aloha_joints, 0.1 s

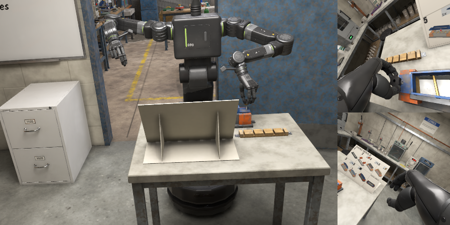R joints 65 116 -65 126 116 -24 -7, 361 -399 347, 37 26 -89, 89 16 42, 27, tips 14 26 125, 23 68 126, 6 67 125, -10 40 66, -21 39 59. L joints 70 51 -88 120 36 -91 100, 437 226 126, -1 1 -100, -87 -49 1, 24, tips 15 -26 124, 24 -66 125, 6 -66 125, -10 -43 56, -22 -42 51. Torso joints 374. Base. Camera 1993 -88 765, -91 -6 -40, -3 100 -7
[1.218, 0.883, -1.540, 2.090, 0.626, -1.594, 1.750, 0.25, 0.015, -0.026, 0.124, 0.024, -0.066, 0.125, 0.006, -0.066, 0.125, -0.010, -0.043, 0.056, -0.022, -0.042, 0.051, 1.139, 2.018, -1.142, 2.205, 2.026, -0.413, -0.129, 0.28, 0.014, 0.026, 0.125, 0.023, 0.068, 0.126, 0.006, 0.067, 0.125, -0.010, 0.040, 0.066, -0.021, 0.039, 0.059, 0.374, 0.000, 0.000, 0.000]

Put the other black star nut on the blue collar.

[1.211, 0.884, -1.540, 2.087, 0.618, -1.583, 1.755, 0.10, 0.017, -0.044, 0.118, 0.023, -0.056, 0.123, 0.006, -0.058, 0.122, -0.011, -0.043, 0.056, -0.021, -0.042, 0.051, 1.139, 2.018, -1.142, 2.205, 2.026, -0.413, -0.129, 0.28, 0.015, 0.026, 0.125, 0.023, 0.068, 0.125, 0.005, 0.067, 0.126, -0.010, 0.040, 0.065, -0.021, 0.039, 0.059, 0.374, 0.000, 0.000, 0.000]
